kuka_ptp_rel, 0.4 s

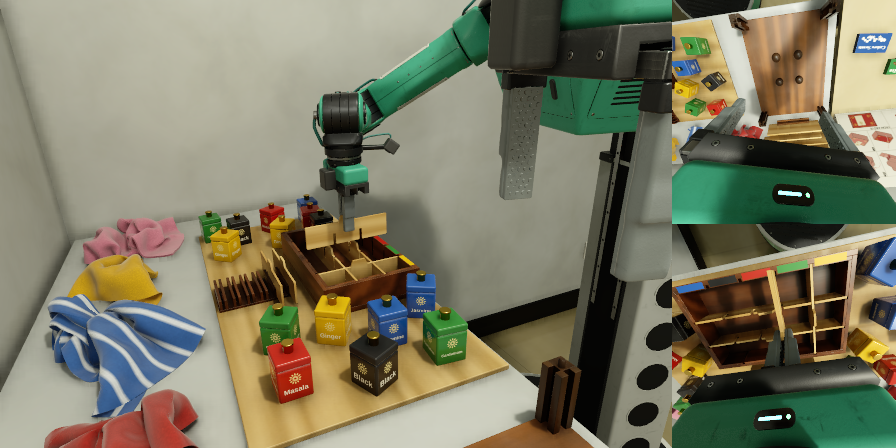R joints 56 24 -77 110 60 -99 63, 464 -33 887, 0 0 -100, -29 96 0, 3. L joints -48 81 61 120 91 -104 23, 385 528 1100, 0 0 -100, 0 100 0, 110. Torso joints 696. Base. Camera 527 753 1187, -5 -93 -35, -100 7 -6

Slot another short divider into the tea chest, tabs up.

R: PTP_REL {A1 -0.69, A2 -0.04, A3 -1.40, A4 -1.41, A5 -1.23, A6 1.95, A7 -0.61}
R: GRIP(0.3)
L: PTP_REL {A1 -0.05, A2 -0.04, A3 -0.07, A4 0.03, A5 -0.08, A6 0.10, A7 -0.01}
SET_torso({t1 0.9})
